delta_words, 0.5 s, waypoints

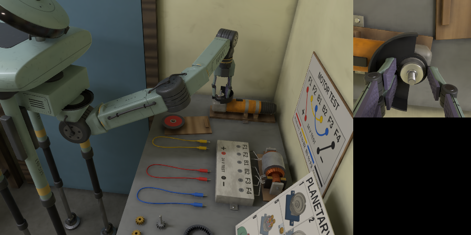R 200 669 1091, 0 100 0, -100 0 0, 44. Base. Camera 1633, 0 60 80, 100 -1 0

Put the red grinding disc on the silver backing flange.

R left 1 up 25 near 1 close 1 B499500500
